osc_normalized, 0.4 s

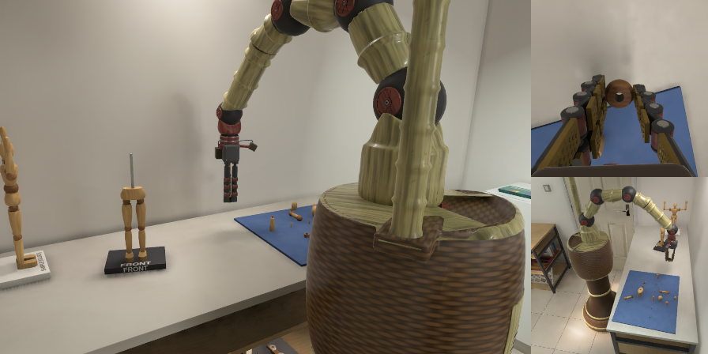R 659 -264 956, 0 -1 -100, 74 -67 1, 30. Base. Camera -144 776 1341, 52 -82 -24, -84 -54 3

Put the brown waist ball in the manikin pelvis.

[0.083, 0.487, 0.351, 0.000, 0.000, 0.000, 1.00, 0.000, 0.000, 0.000]
